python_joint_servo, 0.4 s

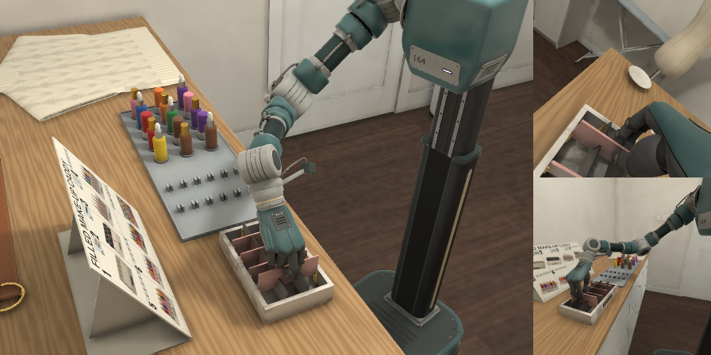R joints 47 14 -51 72 66 -66 -39, 579 76 80, 0 3 -100, 25 97 3, 0, tips 15 41 124, 23 55 126, 6 55 125, -10 43 56, -22 42 51. Torso joints 819. Base. Camera 1141 661 913, -52 -61 -60, -77 64 2
arm.servo_j([0.820, 0.239, -0.888, 1.260, 1.149, -1.143, -0.673])
arm.gripper.move(0.000)
arm.move_thumb(0.015, 0.041, 0.124)
arm.move_index(0.023, 0.055, 0.126)
arm.move_middle(0.006, 0.055, 0.125)
arm.move_ring(-0.010, 0.043, 0.056)
arm.move_little(-0.022, 0.042, 0.051)
torso.move(0.819)
base.move(0.000, 0.000, 0.000)

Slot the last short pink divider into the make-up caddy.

arm.servo_j([0.802, 0.237, -0.883, 1.236, 1.158, -1.117, -0.709])
arm.move_thumb(0.016, 0.050, 0.121)
arm.move_index(0.023, 0.050, 0.124)
arm.move_middle(0.006, 0.050, 0.123)
arm.move_little(-0.021, 0.041, 0.051)
